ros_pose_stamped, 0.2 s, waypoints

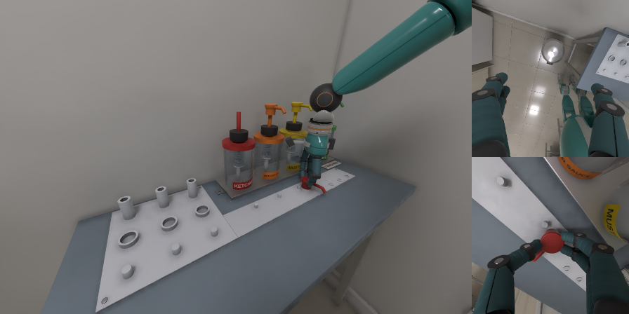R 314 -522 34, -1 0 -100, 58 -81 0, 26, tips 0 -20 144, 12 23 146, -12 22 146. L 490 290 369, 0 0 -100, 0 -100 0, 126, tips 0 75 145, 12 -74 147, -12 -74 147. Base. Head -45 24. Camera 173 -65 294, 65 -64 -41, -70 -71 0
right_pose: {position: {x: 0.3139, y: -0.5220, z: 0.0338}, orientation: {x: -0.952, y: -0.307, z: 0.003, w: 0.001}}
right_gripper: {position: 0.0261}
right_thumb: {thumb_x: 0.0000, thumb_y: -0.0204, thumb_z: 0.1437}
right_index: {index_x: 0.0115, index_y: 0.0234, index_z: 0.1459}
right_middle: {middle_x: -0.0115, middle_y: 0.0222, middle_z: 0.1456}
left_pose: {position: {x: 0.4896, y: 0.2900, z: 0.3688}, orientation: {x: -1.000, y: 0.000, z: 0.000, w: 0.000}}
left_gripper: {position: 0.1261}
left_thumb: {thumb_x: 0.0000, thumb_y: 0.0751, thumb_z: 0.1454}
left_index: {index_x: 0.0115, index_y: -0.0741, index_z: 0.1465}
left_middle: {middle_x: -0.0115, middle_y: -0.0741, middle_z: 0.1465}
base: {forward: 0.0000, left: 0.0000, turn_left: 0.000}
head: {pan: -0.779, tilt: 0.418}

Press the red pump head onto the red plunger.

right_pose: {position: {x: 0.3142, y: -0.5217, z: 0.0439}, orientation: {x: -0.952, y: -0.307, z: 0.003, w: 0.001}}
right_gripper: {position: 0.0114}
right_thumb: {thumb_x: 0.0000, thumb_y: 0.0127, thumb_z: 0.1255}
right_index: {index_x: 0.0115, index_y: -0.0067, index_z: 0.1329}
right_middle: {middle_x: -0.0115, middle_y: -0.0058, middle_z: 0.1337}
left_pose: {position: {x: 0.4894, y: 0.2899, z: 0.3691}, orientation: {x: -1.000, y: 0.000, z: 0.000, w: 0.001}}
base: {forward: -0.0001, left: 0.0000, turn_left: 0.000}
head: {pan: -0.777, tilt: 0.419}
